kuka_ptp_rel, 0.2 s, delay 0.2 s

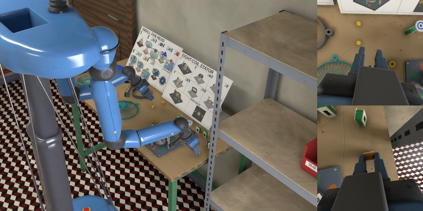R joints 14 -2 94 5 -67 -11, 514 -308 36, 45 -3 -89, -7 -100 -1, 22. L joints -12 0 104 0 -71 0, 550 120 117, 54 -11 -83, -20 -98 0, 26. Torso joints 758. Base. Camera -591 -1430 1403, 50 65 -57, 79 -61 0

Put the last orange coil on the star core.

R: PTP_REL {A1 -0.07, A2 -0.27, A3 3.11, A4 -0.14, A5 -2.81, A6 0.35}
R: GRIP(0.0)
